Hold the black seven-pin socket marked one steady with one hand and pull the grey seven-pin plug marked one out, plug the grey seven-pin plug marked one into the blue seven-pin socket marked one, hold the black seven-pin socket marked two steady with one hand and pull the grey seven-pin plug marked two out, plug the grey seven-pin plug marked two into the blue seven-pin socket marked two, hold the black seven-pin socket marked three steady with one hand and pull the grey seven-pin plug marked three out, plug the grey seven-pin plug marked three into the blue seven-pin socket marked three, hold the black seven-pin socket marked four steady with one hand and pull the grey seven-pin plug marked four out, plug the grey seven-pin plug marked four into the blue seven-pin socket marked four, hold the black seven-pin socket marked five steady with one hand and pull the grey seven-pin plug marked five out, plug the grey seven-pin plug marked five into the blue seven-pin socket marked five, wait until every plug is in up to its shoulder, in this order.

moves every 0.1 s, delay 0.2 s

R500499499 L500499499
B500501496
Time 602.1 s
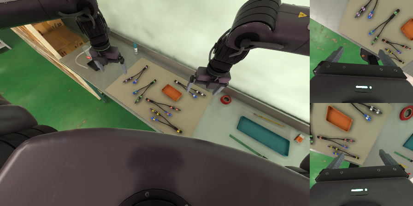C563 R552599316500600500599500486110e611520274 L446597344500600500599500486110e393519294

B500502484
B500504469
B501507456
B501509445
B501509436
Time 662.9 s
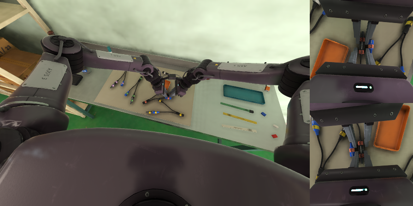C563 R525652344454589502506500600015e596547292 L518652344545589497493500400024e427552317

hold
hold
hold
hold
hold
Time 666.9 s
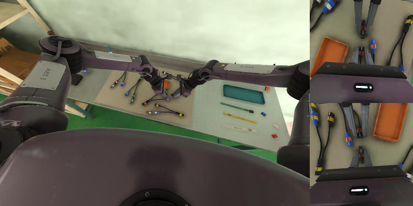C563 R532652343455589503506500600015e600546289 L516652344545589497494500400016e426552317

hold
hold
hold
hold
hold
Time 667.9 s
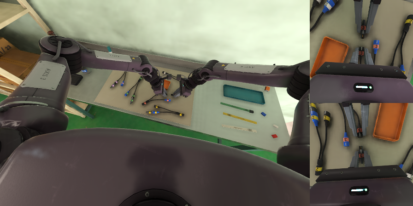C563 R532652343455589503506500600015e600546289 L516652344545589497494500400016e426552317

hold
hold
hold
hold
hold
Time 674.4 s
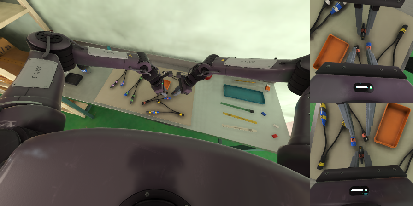C563 R530647344454589496490500600015e597543291 L516644343545589504509500400032e421549316

R495498499500484500500 L498498491500483500500
R495499499501483500500 L499498492500483500500
R495499500501483500500e477504511 L499498492500484500500
R495499500500484500500e475506509 L499499492500484500500
R494500499500484500500e473504509 L499499493501484500500
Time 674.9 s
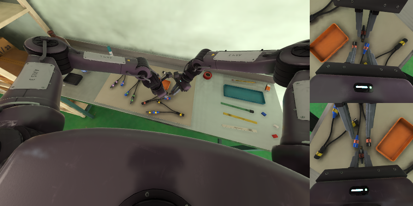C563 R528646344458589482460500591015e586541297 L516643339541589518541500409032e419551315

R495500499500484499500e471503509 L499499493501484500500
R496499499500487499500e476505508 L499499494500487500500
R497499499500492500500e484506505 L499500495500492500500
R499499498500496500500 L500499497500496500500
hold
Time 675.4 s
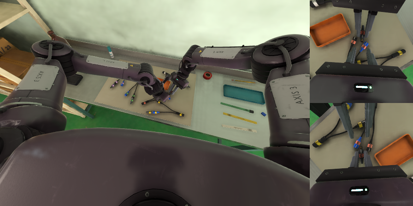C563 R525647344465589471436500577015e574542301 L515643336535589529564500423032e421554315

hold
R500499499 L500500499500500500500
hold
L500499499
R500500498 L501499499
R501500497
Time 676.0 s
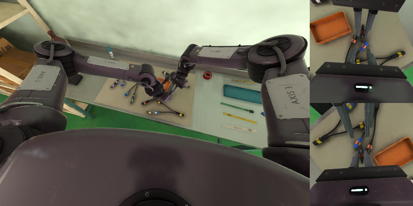C563 R525646344467589469432500573015e572543302 L515643335533589531568500427032e421555315

hold
hold
hold
R502499498500503500500 L501499499500503500500
R504499497500507500500 L502499499500507500500
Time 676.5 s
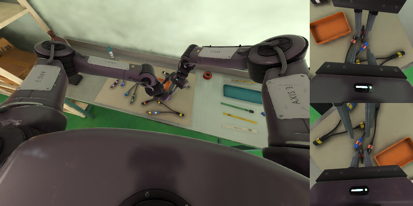C563 R525647344467589469432500573015e573543302 L515643335533589531568500427032e421555315

R507500495500511501500 L503499500500511500500e500495500
R509500493500515501500 L504500500500515500500
R510499493500517500500 L505500500500517500500
R510499493500517500500 L505499500500518500500
R510499493500517500500 L505498500500518500500
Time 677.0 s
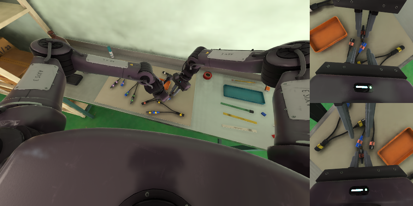C563 R528647342461589476448500585015e583544298 L517644335538589524553500415032e420553315

R509499493500518500500 L505499500500517500500
R508499493500517500500 L505500501500516500500e508494503
R508499493500515500500 L505500501500516500500
R506499495500512500500 L504499500500512500500
R503499497500508500500 L502499500500507500500
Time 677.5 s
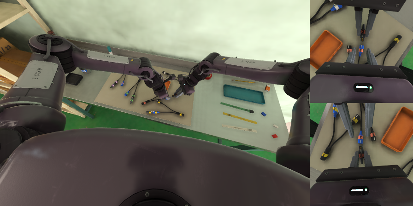C563 R533647339455589490478500598015e599546290 L520643336544589510522500402032e422550316

R500499498 L500499499500504500500
hold
L499500499
hold
hold
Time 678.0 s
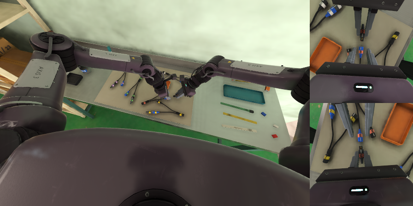C563 R535647338455589495488500599015e603547286 L521643336545589505511500401032e423549316

L500499499
R498500499 L500502499
R495502498 L499508499500499499500
R493505498 L499513499
R494507498 L499515499
R497507499 L500513499
R499504499 L499510499
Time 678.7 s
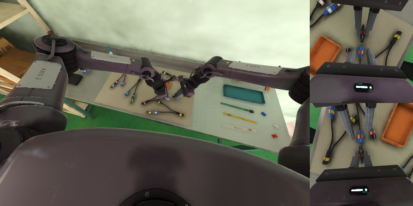C563 R533648338455589495488500599015e602548287 L521647337545589505512500401032e424552316

R499502499 L499505500
hold
hold
L500499499501500500468
hold
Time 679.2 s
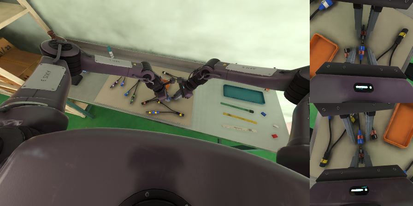C563 R532650338455589495488500599015e602550287 L521652337545589505512500401032e424555316

R500499499 L500499499500500500500
L499499499
hold
hold
hold
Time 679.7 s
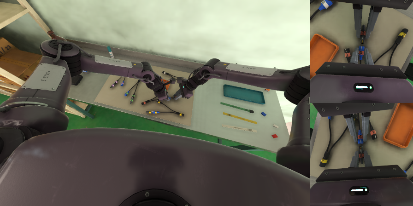C563 R532650338455589495488500599015e602550287 L521652337545589506512500401016e425555316

hold
hold
hold
hold
hold
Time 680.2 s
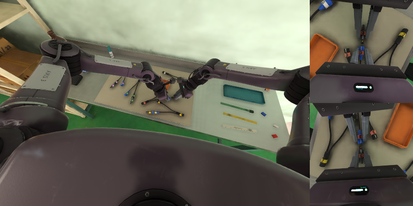C563 R532650338455589495488500599015e602550287 L521652337545589506512500401016e424555316

R499499499499500500500 L500499499501500500500
R498499499497500499500 L500498499503500501500
R496500498495501499500 L500497499505500501500
R495500498494501499500 L499496499506500501500
R495499498496500499500 L499497499
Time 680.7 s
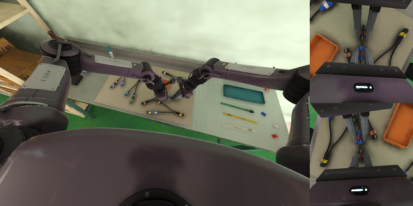C563 R532650338455589493488502599015e600550288 L521651337545589508512502401016e425554316

R495499498
R494499498 L500499499501500500500
R494499498
R495499498
hold
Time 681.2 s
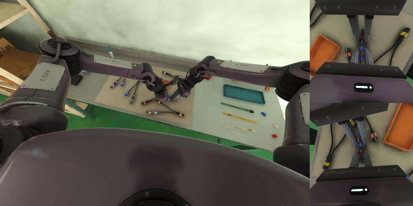C563 R529650337456589488489508599015e597550291 L521650337544589513512508401016e424554316

hold
hold
hold
R494499498 L504499500
R490499498 L507499500e508499502
